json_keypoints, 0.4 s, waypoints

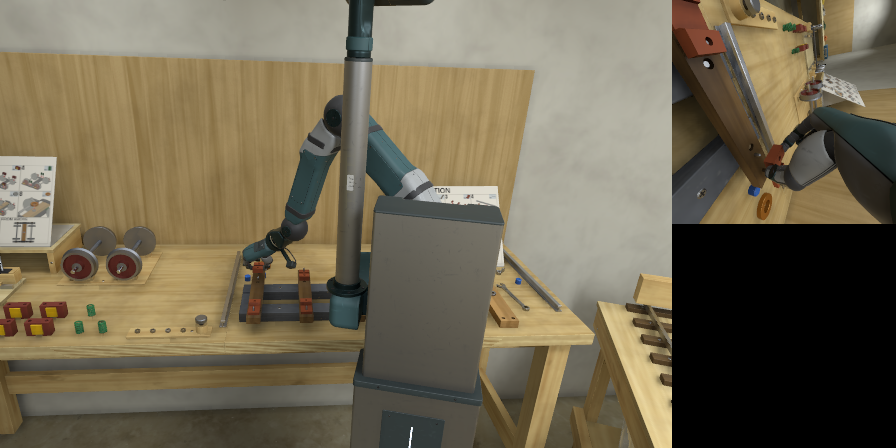R 287 506 95, 56 15 -81, -27 96 0, 14, tips 17 26 124, 15 66 125, 7 45 63. Base. Camera -987 37 781, 91 16 -37, 19 -98 4
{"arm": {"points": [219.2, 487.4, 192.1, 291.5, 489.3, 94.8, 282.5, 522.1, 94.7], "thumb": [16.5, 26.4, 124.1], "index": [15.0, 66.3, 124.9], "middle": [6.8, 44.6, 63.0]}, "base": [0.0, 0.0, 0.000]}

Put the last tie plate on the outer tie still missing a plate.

{"arm": {"points": [219.1, 487.4, 178.0, 289.7, 496.1, 80.8, 284.3, 515.3, 80.7], "thumb": [20.4, 63.0, 108.2], "index": [21.3, 32.1, 109.0], "middle": [6.9, 44.6, 62.9]}, "base": [0.2, 0.0, 0.000]}
